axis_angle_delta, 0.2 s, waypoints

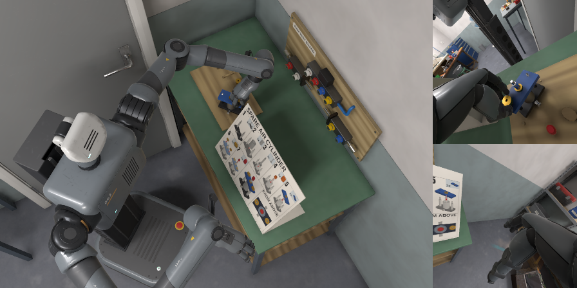R 506 1 295, 0 0 -100, 100 0 0, 96, tips 17 -13 122, 29 106 124, 6 107 125, -18 107 121. L 280 599 110, 0 1 -100, 41 91 1, 23, tips 16 -28 123, 26 -69 125, 6 -66 124, -13 -40 61. Camera 621 -265 1745, -20 35 -91, 91 41 -4

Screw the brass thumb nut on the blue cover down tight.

right position: -0.1 0.0 0.1; rotation: 0.07 -0.98 -0.18 0.1
left position: 0.0 0.0 0.0; rotation: 0.00 -0.02 1.00 28.5; gripper: 2.7; thumb: 0.0 0.3 0.0; index: 0.0 -0.1 0.0; middle: 0.0 -0.1 0.0; ring: 0.0 0.0 0.2
